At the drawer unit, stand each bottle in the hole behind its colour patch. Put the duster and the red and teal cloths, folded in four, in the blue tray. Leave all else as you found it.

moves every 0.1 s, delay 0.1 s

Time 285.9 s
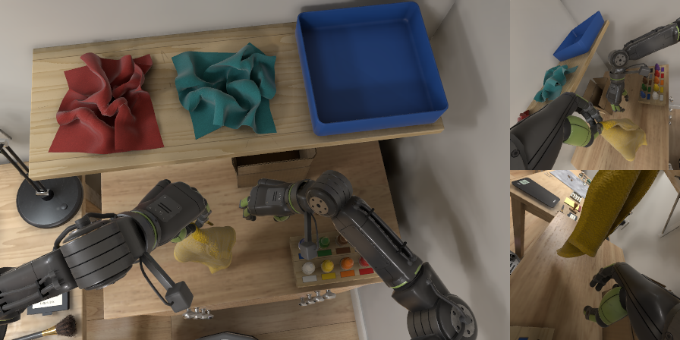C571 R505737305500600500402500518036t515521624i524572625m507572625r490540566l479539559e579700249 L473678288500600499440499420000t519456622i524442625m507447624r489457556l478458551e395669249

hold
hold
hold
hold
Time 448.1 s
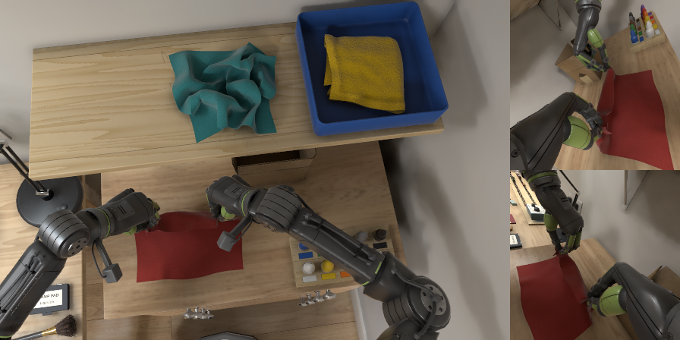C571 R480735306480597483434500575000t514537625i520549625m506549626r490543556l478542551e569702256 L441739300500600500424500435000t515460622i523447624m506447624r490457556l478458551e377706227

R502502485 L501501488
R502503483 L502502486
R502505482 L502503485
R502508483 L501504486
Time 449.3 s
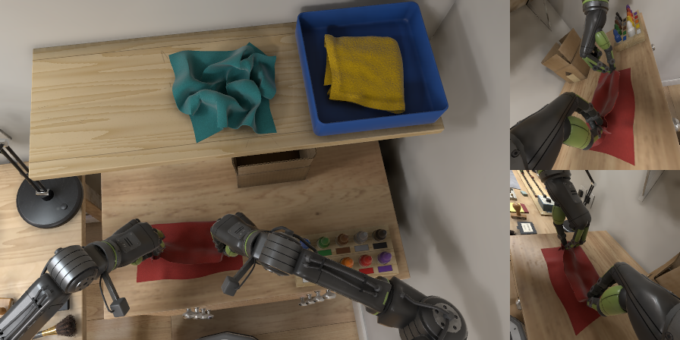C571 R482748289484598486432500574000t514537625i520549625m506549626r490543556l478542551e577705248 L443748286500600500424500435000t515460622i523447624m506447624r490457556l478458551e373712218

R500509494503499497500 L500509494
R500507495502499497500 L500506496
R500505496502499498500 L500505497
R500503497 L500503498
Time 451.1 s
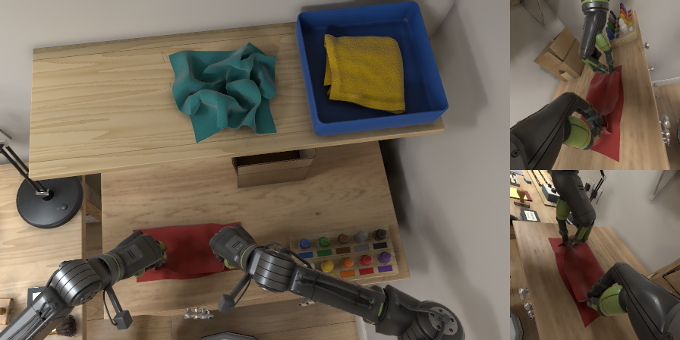C571 R483753285490599491431500572000t514537625i520549625m506549626r490543556l478542551e576708246 L444753281500600500424500435000t515460622i523447624m506447624r490457556l478458551e372715214

hold
Rt505534484i499486493m498485490 Lt500498500
Rt503522491i501494498m500494495r500499502l500499501 Lt500503501i500495501m500496501r500501502l501501501
Rt502498498i503513501m500513499r500499503l501499503 Lt500514502i501485502m500485502r500503504l500501503
Rt500481500i502521501m500528502r500498508l501497506 Lt500521502i500484501m500484501r500502508l500502504
Rt500477500i500523500m499523500r500499505l501498507 Lt500518501i500484500m500483500r500501505
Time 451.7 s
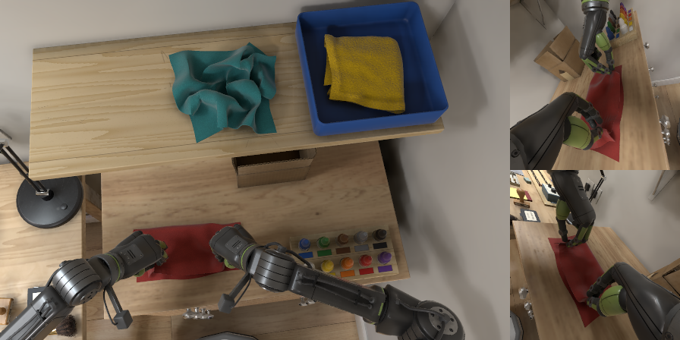C571 R483753285490599491431500572000t515538624i523552626m507553625r490542558l478541552e576708246 L444753281500600500424500435009t515465624i523441625m507441625r490458558l478459553e372715214

Rt500482500i500514499m499514499 Li500489500m500489500
Rt500494499i500508499r500500502 Lr500500502l500500502
Rt500499500
Rr500500502l500500501 Lr500500502
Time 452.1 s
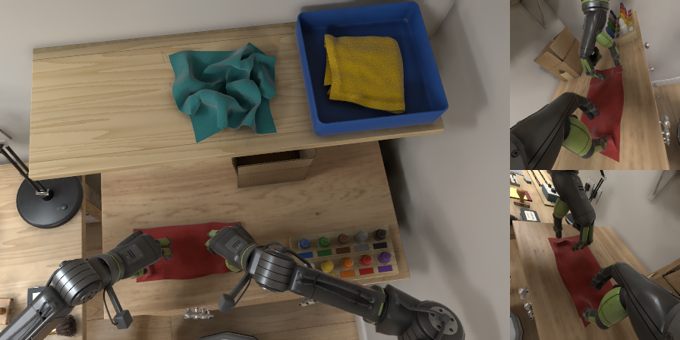C571 R483753285490599491431500572043t515517624i523574625m506576625r490541563l479539559e576708246 L444753281500600500424500435043t515482625i524424626m507424625r490459563l478460556e372715214

Lr500500502l501500502
Rr500499501
R501498499r500499501 L499498498
L498497498l500501501
R501497498 L498497498
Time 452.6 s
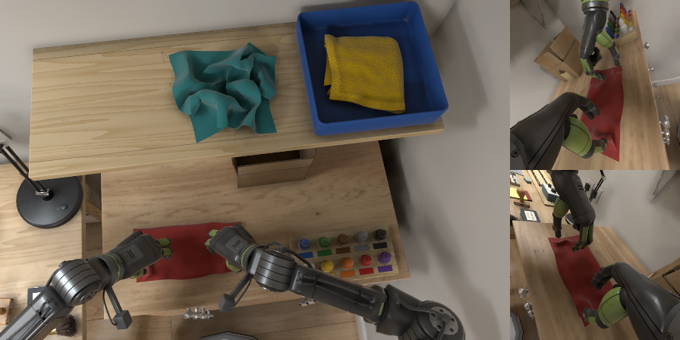C571 R483753285490599491431500572044t515517625i523576625m506577625r490540566l479539560e577708246 L444753281500600500424500435044t515483625i524424626m507424625r490460566l479460559e372715213

R502497498 L497497498
R502497499 L497497498
R501497499 L498498498
R501497498 L498498498
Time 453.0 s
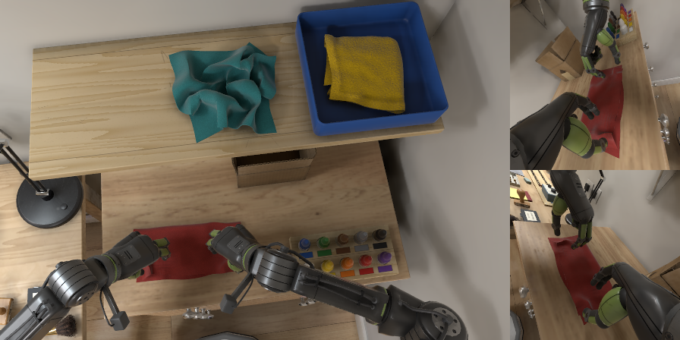C571 R484752285490599491431500572044t515517625i523576625m506577625r490540566l479539560e577707245 L443752281500600500424500435044t515483625i524424626m507424625r490460566l479461559e371714213

hold
R501499499 L499498499
hold
hold
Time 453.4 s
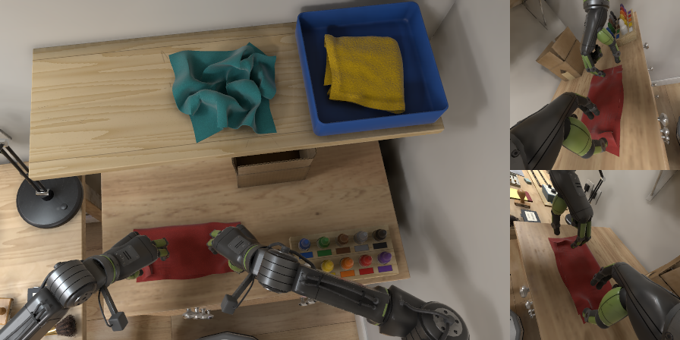C571 R484752285490599491431500572044t515517625i523576625m506577625r490540566l479539560e578707245 L442752281500600500424500435044t515483625i524424626m507424625r490460566l479461559e370714213

hold
R499498500500498500500t500499500i500502500m500501500 L500499498t500501500i500499500m500499500
R498498502500496500500 L501498498501502501500
R497497504500494500500 L502497497502504501500m500499500
R497497506500492500500 L503497497502505501500t500501500
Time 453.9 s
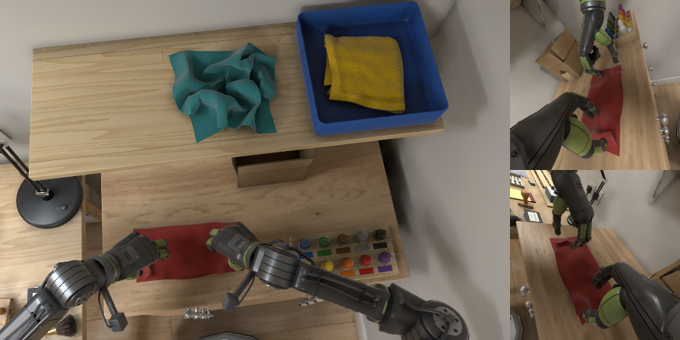C571 R484751286491599490428500570046t515516625i523578625m506577625r490540566l479539560e578706246 L442751280499600501422500437046t515483625i524423626m507423625r490460566l479461559e370714213

R496496508500489500500 L503497497503507502500
R494495510500487500500 L505496496504508502500
R494495510500485500500 L505495496504509502500
R494496511500485500500 L505496496504509502500
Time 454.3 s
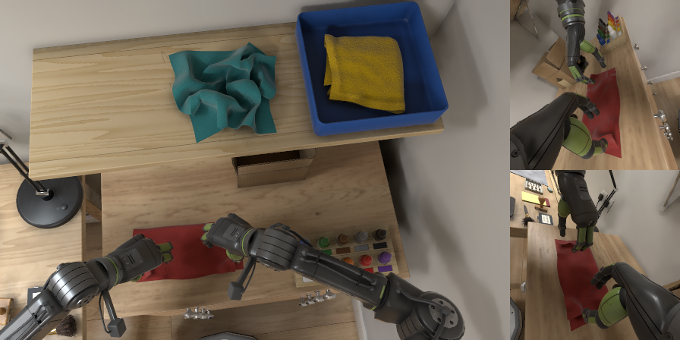C571 R482750290493599488417500556046t515516625i523578625m506577625r490540566l479539560e575705250 L444750279497600505416501445046t515484625i524423626m507422625r490460566l479461559e370713213

R494495511500485500500 L505496495504509502500
R494495511500485500500 L505496495503509502500
R494495511500485500500 L505495496503509502500
R494495511500485500500 L505496496504509502500
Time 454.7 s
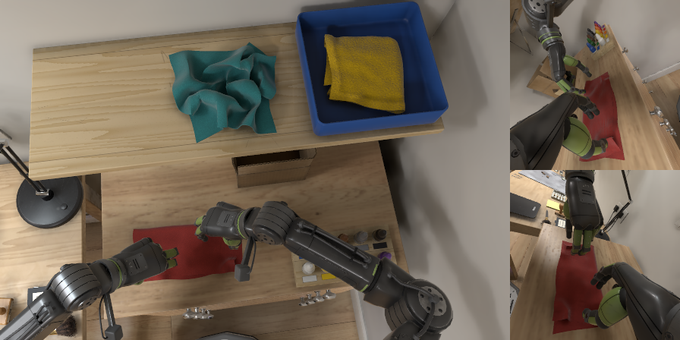C571 R480748295495599486407501536046t515516625i523578625m506577625r490540566l479539560e570703255 L446749278495599511409501458046t515484625i524423626m507422625r490460566l479461559e370712215

R494495511500485500500 L506496495504510502500
R492495510501485500500 L507497496503509502500
R486499506501485500500 L512499498503508501500
R479502502501485500500 L517502500502508501500
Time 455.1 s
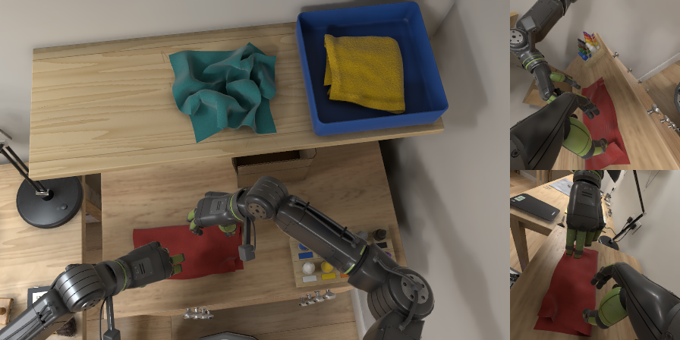C571 R476747300498599486401500514046t515516625i523578625m506577625r490540566l479539560e563702260 L449748277494598517404500470046t515484625i524423626m507422625r490460566l479461559e371711216

R474505498502486500500 L521504502501508500500
R472506496502487500500 L522505503500507500500
R476506495502489500500 L520505503500505500500
R481504496502491500500 L517503502500504500500
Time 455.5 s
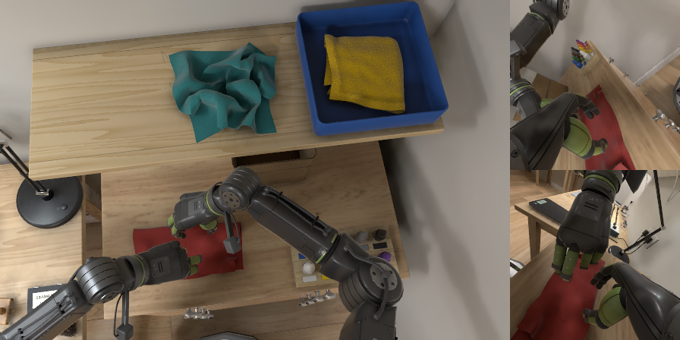C571 R465750299501599488400500493046t515516625i523578625m506577625r490540566l479539560e551704265 L458750279496598519402500481046t515484625i524423626m507422625r490460566l479461559e377712221

R487502497501494500500 L512502500
R492501498501497500500 L507501500500501500500
L503500500
R499500499500499500500
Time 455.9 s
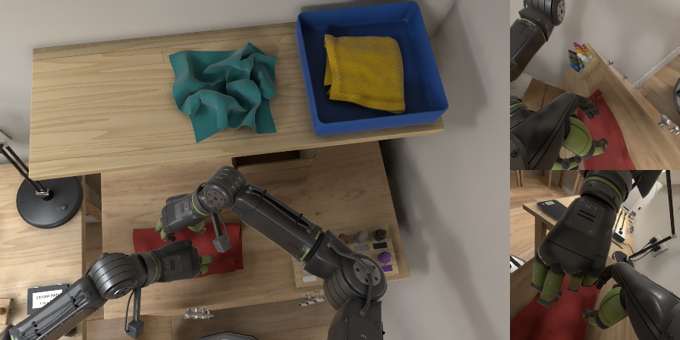C571 R460751299502599490401500486046t515516625i523578625m506577625r490540566l479539560e544704266 L462751279496598519401499484046t515484625i524423626m507422625r490460566l479461559e381713224

hold
hold
hold
R500502499 L500502499
R500506499 L501506498
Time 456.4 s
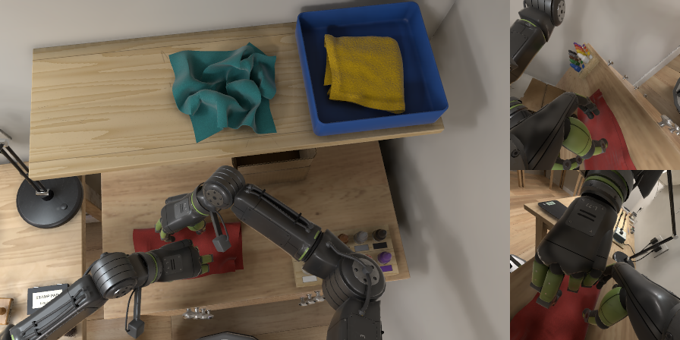C571 R460751299502599489401500485046t515516625i523578625m506577625r490540566l479539560e543704266 L462751279497598519401499484046t515484625i524423626m507422625r490460566l479461559e381713224

R500510498 L501510498501501499500
R500512498501501500500 L500512499
R500509499 L499510499
R500505499 L500506499
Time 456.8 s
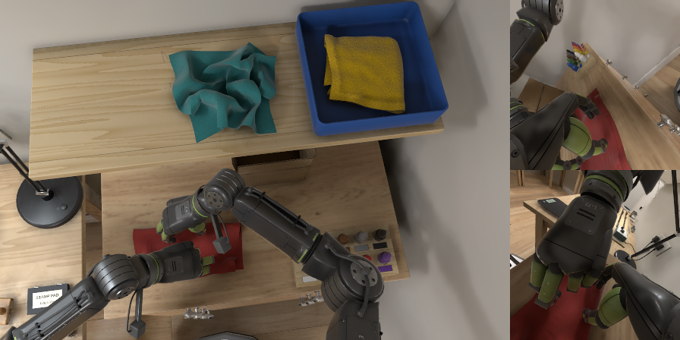C571 R460756298502599490401500485046t515516625i523578625m506577625r490540566l479539560e543706265 L463755279498598519401500485046t515484625i524423626m507422625r490460566l479461559e381715223

R500502499
hold
L500499499
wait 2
R500500499 L500500499
R501502499 L500501499
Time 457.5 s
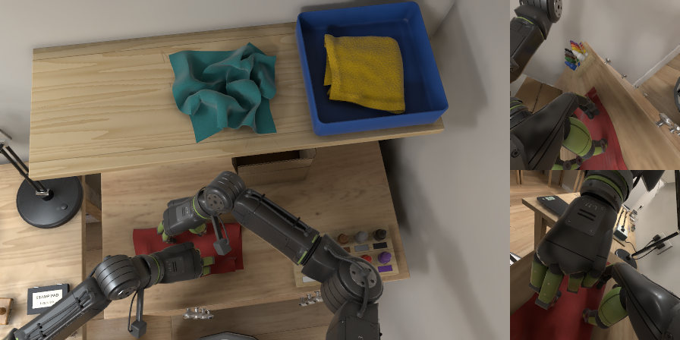C571 R460757298502599490401500486046t515516625i523578625m506577625r490540566l479539560e543707265 L463757279498598519401500485046t515484625i524423626m507422625r490460566l479461559e382716222

R500502499 L500502500
R500502499 L500502500
R501502499500500500500 L500502500
R501502499m500501501 L500503500i500499500
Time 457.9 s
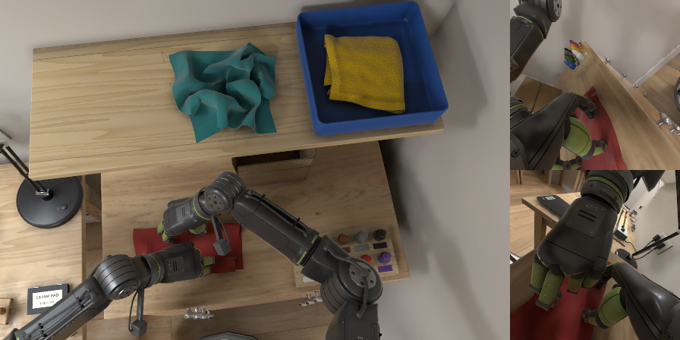C571 R460758298501599490401500486046t515516625i523578625m506577625r490540566l479539560e543707265 L463758280498598519401501485046t515484625i524423626m507422625r490460566l479461559e382716222

hold
L499502499
Rm501502501 Li500498500
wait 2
Rt500505500i500495500m500496501 Lt500495500i500504500m500505500
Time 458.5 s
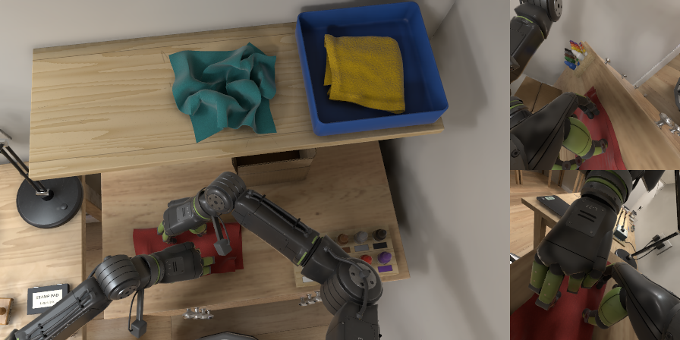C571 R460758299501600490401499486046t515516625i523578625m507577625r490540566l479539560e543707265 L463758280498598520401501485047t515484624i524423625m507422625r490460566l479461559e382716222

hold
Rt500505500i500495500m500495500 Lt500495500i500504500m500505500
Rt500505500i500495500m500495500 Lt500495500i500504500m500505500
Rt500505500m500495500 Li500504500m500505500
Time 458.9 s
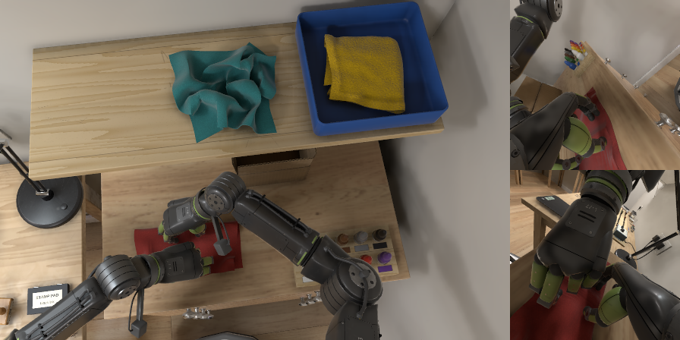C571 R460758299501600490401499486037t515520625i523572625m507573625r490540566l479539560e543707265 L463758280498598520401501485039t515480625i524425625m507428625r490460566l479461559e382716222

Rt500505500i500496500m499495500 Lt500495500i500504500m500505500
Rt500505499i500496500m499495500 Lt500495500i500504500m500505500
Rt500506499i500496500m500496500 Lt500495500i500504500m500505500
Rt500505500i500495500m500496501 Lt500495500i500504500m500506500
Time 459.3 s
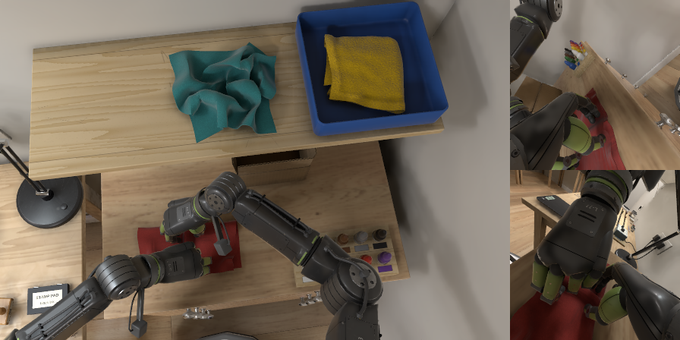C571 R460758299501600490401500486027t515525624i523567625m506567625r490540566l479539560e543707265 L463758280498598520401501485028t515475625i523428625m507435626r490460566l479461559e382716222

Ri500495500m500496501 Lt500494500i500499500m500506500
R501502498t500504500i500495500m500496501 Lt500495500m500506500
Rt500505500i500495500m500495500 Lt500494499m500506499
Rt500505500i500495500m500495500 Lt501494499m500506499
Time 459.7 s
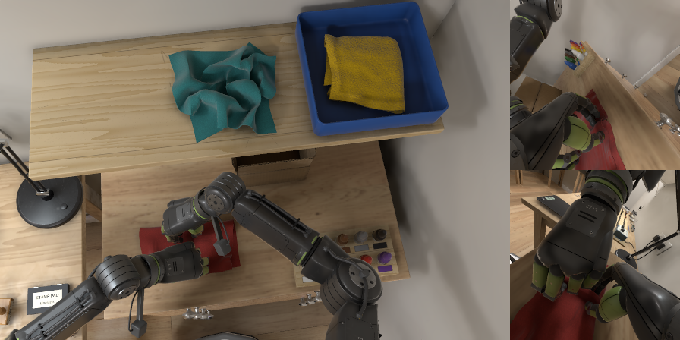C571 R460758298501600490401499486017t515529625i523561625m506562625r490540566l479539560e543707265 L463758280498598520401501485020t514470625i523429625m507441626r490460566l479461559e382716222

Rt500505500i500495500m500496500 Lt501494499m500506499
Rt500506500i500495500m500496501 Lm500506500
Rt500507500i500494500m500496501 Lt500497500m500506499
Rt499507499i500494499m500495500 Lt500497500m499507499
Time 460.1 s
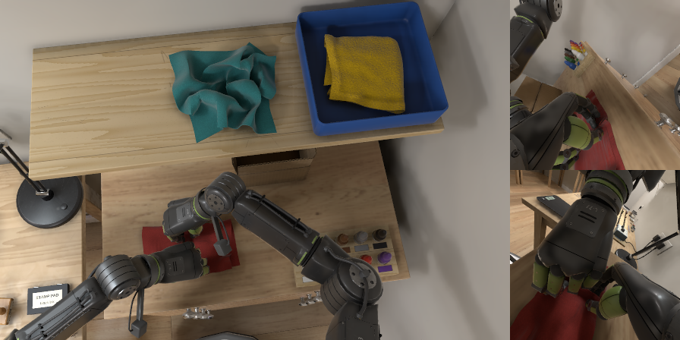C571 R460758298501600490401500486007t516534625i524555626m506557625r490540566l479539560e543707265 L463758280498598520401501485012t515465624i523429625m507446626r490460566l479461559e382716222

Rt499508499i500493499m500499500 Lt500496500m499503499
Rt500505499i500495499m500499500 Lt500495500
Rt500510497i498495498m500497499r500500499l500500499 Lt501494500
R501502499t500515495i497492497m500494497r500500497l501500497 Lt501493500
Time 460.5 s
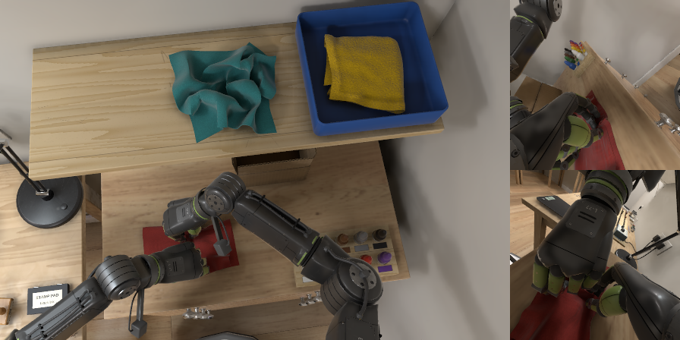C571 R460758298501600490401500486004t516534626i525552626m506555626r490540566l479539560e543707265 L463758280498598520401501485011t514464625i523429625m506447627r490460566l479461559e382716222

Rm499494498 Lt501494499
Rt501515496r500500497l501501497 L500503499t501492497i500502500m500506497r500500499
Rr500500497l501500497 Lt501488495i500504499m500508496r500500497l501500497
Rm500496498r500500497l500500498 L500502499i500503500
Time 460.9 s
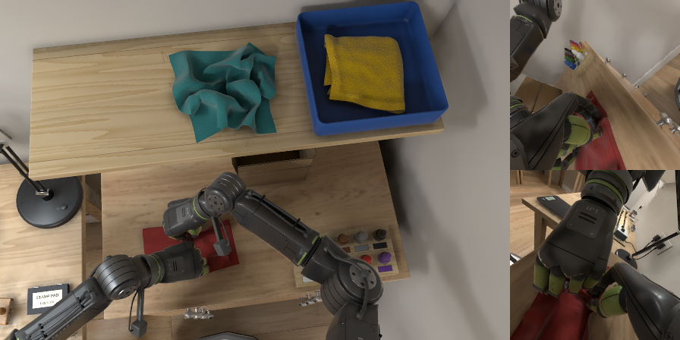C571 R460758298501599490401500486002t515534626i524550625m506553625r490540562l479539556e543707265 L463758280498598520401501485008t515461625i523430625m507446626r490460566l479461559e382716222

Rr500500497l500500498 Lm499508497r500500497
Rr500501497l500500498 Lr500500497l501499497
Rl500501498 Lt501489497
R500502500l500501498 Lr500500497l500500498
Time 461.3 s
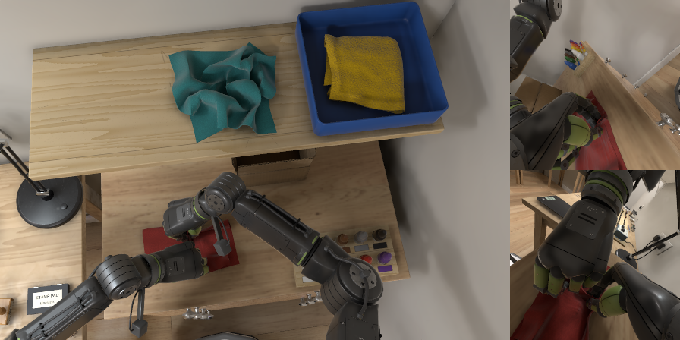C571 R460758298501599490401500486001t515535626i524550625m506553625r491540558l479539553e543707265 L463758280498598520401501485007t515461625i523432625m507446627r491460562l479461555e382716222

Rr499501498 Lr499500497l500500498
Rl500501499 L499503499l500500498
Rr500501499 Lr500499497l500499498
Rr500502499l500501499
Ll500499499
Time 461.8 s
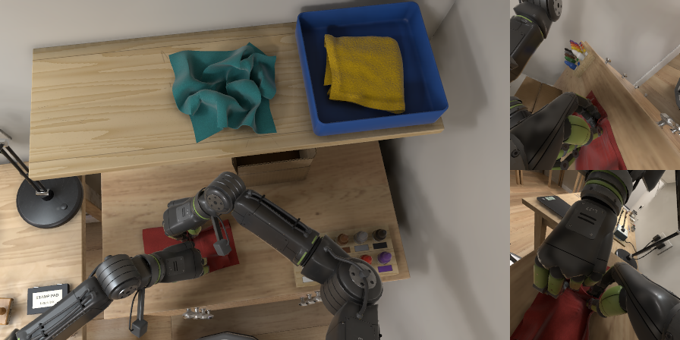C571 R460758298501599490401500486001t515535626i524550625m506553625r490542556l478541551e543707265 L463758280498598520401501485007t515461625i523432625m507446627r490459558l479460552e382716222

L499502498r499499499l500499499
hold
Lr500499499l500499500
L499503499r500498499
hold
hold
L499502498
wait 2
L499503499
hold
R501501500
R501502500 L499502498
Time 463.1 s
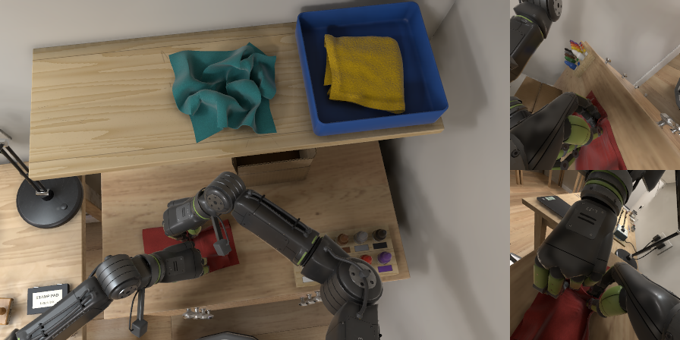C571 R460758298501599490401500486001t515535626i524550625m506553625r490543556l478542551e543707265 L463758280498598520401501485007t515461625i523432625m507446627r490457556l478458551e382716222

hold
hold
L499503499
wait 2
R500499500 L499500498
R500495499 L499496498
R500489499 L499490498
R500484498 L499484497i500501499m499509496
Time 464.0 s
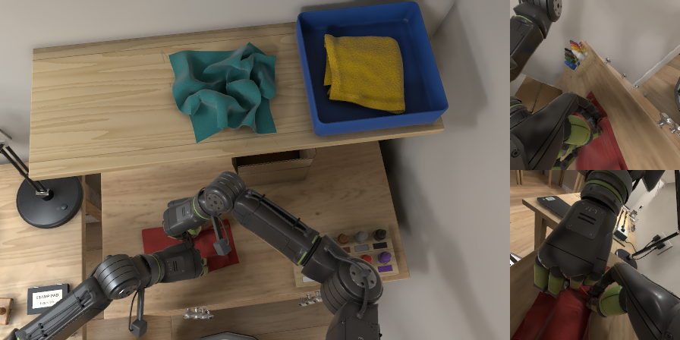C571 R460757298502599490401500486001t515535626i524550625m506553625r490543556l478542551e543707265 L463758280498598520401501485006t515460625i523432625m507446627r490457556l478458551e382716222

R499482496 L499483496i500501500
R499484496 L499484495
R499488497 L499488496
R500492498 L499492497
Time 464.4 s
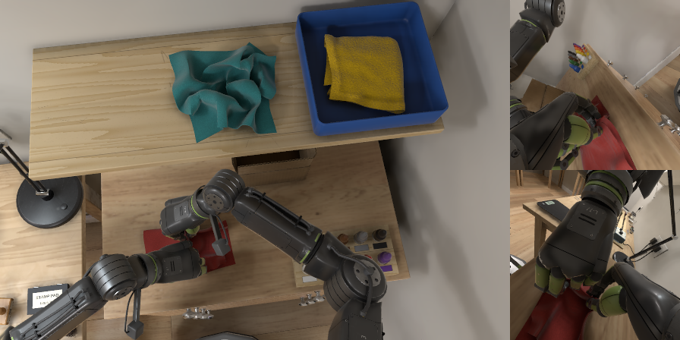C571 R460751297501599490401500486001t515535626i524550625m506553625r490543556l478542551e544705266 L462752279498598520401500485005t515460625i523433625m507446627r490457556l478458551e380714223

R500495499 Lt501489497
hold
hold
Lt501489496i500501500m499510496
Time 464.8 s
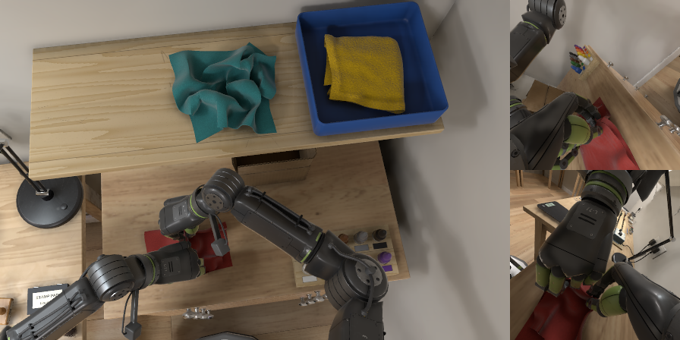C571 R460749297501599490401500486001t515535626i524550625m506553625r490543556l478542551e544704266 L462750279498598519401500485005t515459625i523433625m507446627r490457556l478458551e380713224

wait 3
R499497498500500501500 L499496498
R498494497500500502500 L498493497500500501500
R497490496500500504500 L497490495499500502500
R496487495499500505500 L496487494499500503500
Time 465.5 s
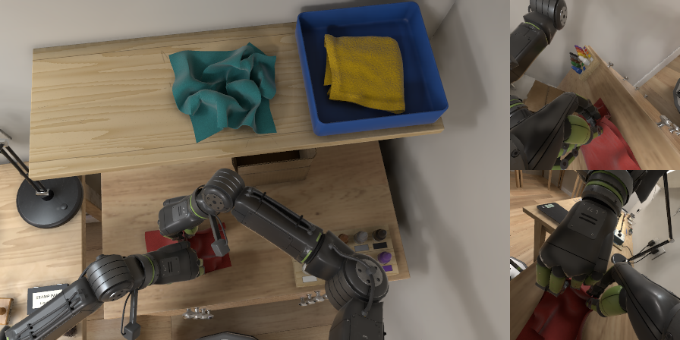C571 R459748297500599490401499486001t515535626i524550625m506553625r490543556l478542551e545704266 L462749278497598519401500485004t515460625i523434625m508446628r490457556l478458551e380713224

R495484494499500506500 L494483493500500503500
R494481493499499507500 L492481492500500504500
R491479491499499508500 L490480491499500504500
R489480491499500509500 L489480491499500504500
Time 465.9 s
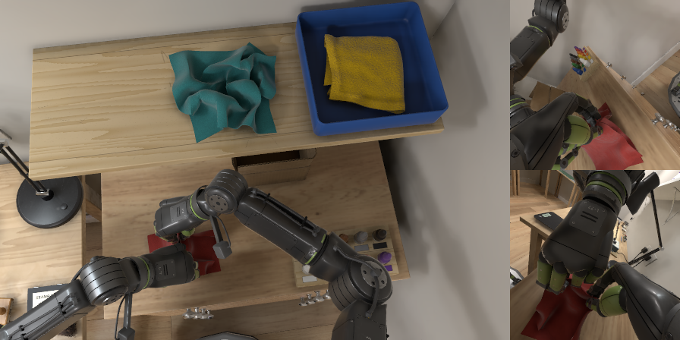C571 R457741294491599488402490486001t515535626i524550625m506553625r490543556l478542551e546705265 L459742276492598519401495485005t515460625i523434625m508446628r490457556l478458551e378709225

R487482491499500509500 L487481491499500505500
R486484491499500508500 L485483491499500505500
R485485491499500508500 L484485491499500504500
R486486491499499508500 L485486491499500504500
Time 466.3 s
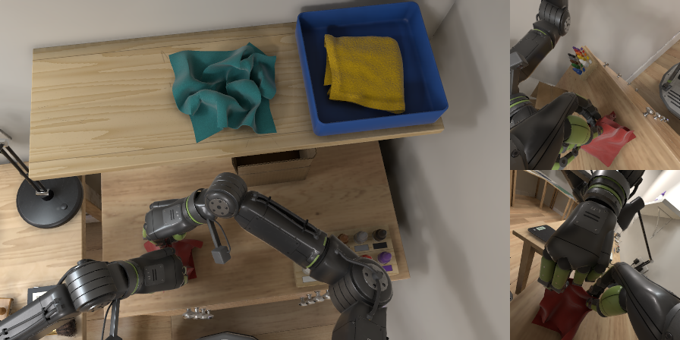C571 R451734291479597487404477486001t515535626i524550626m506553625r490543556l478542551e546706265 L453734272486597518402488486004t515460625i523434625m508446628r490457556l478458551e374704226

R488489493499499507500 L488488492499500503500
R491491494499500505500 L491491494499500503500
R494494496500500503500 L494494496
R496496497500500502500 L496495497
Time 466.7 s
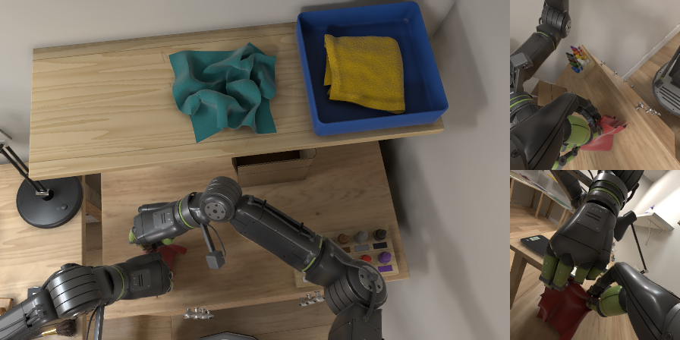C571 R445729288470594485406468486001t515535626i524550626m506553625r490543556l478542551e545708264 L447730270481597517402484486004t515460625i523434625m508446628r490457556l478458551e371700225

hold
R500498499500500501500
hold
hold
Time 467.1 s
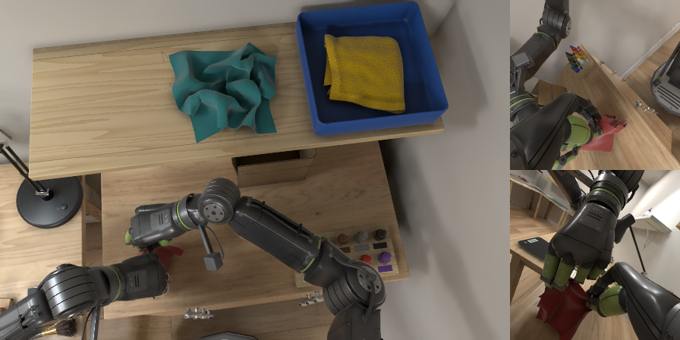C571 R444728287468593485407466486001t515535626i524550626m506553625r490543556l478542551e544708264 L446729269481597516402483486004t515459625i523434625m508446628r490457556l478458551e370700225

hold
hold
hold
hold
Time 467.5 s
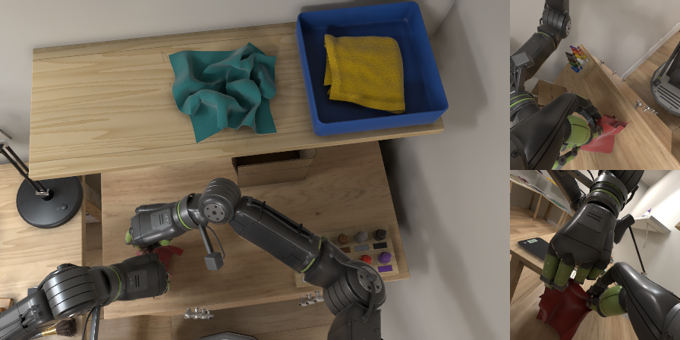C571 R444728287467593485407465486001t515535626i524550626m506553625r490543556l478542551e544709264 L446729269481597516402483486004t515459625i523434625m508446628r490457556l478458551e370700225

hold
hold
hold
hold
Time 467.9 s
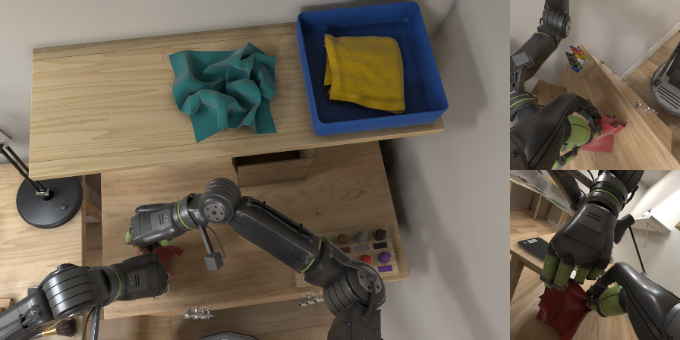C571 R444728287467593485407465486001t515535626i524550626m506553625r490543556l478542551e545709264 L446729269481597516402483486004t515459625i523434625m508446628r490457556l478458551e370700225

hold
hold
hold
R503498499500500499500 L503498498501500499500
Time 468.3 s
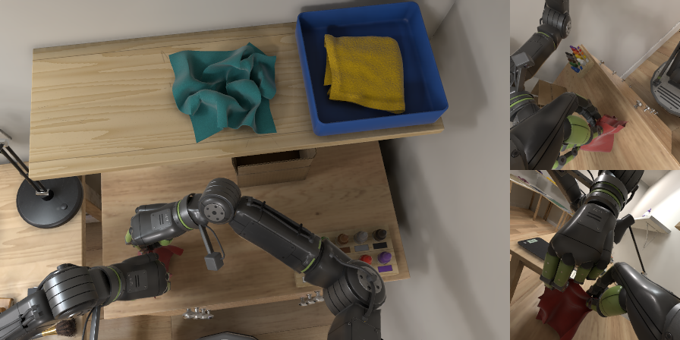C571 R444728287467593485407465486001t515535626i524550626m506553625r490543556l478542551e545709264 L446729269481597516402483486004t515459625i523434625m508446628r490457556l478458551e370700225

R506497499501500497500 L505498498501500497500
R509496498501500495500 L509497498501499494500
R513496498501500493500 L512496498502499492500
R517496498501500491500e509486506 L516495498503500490500
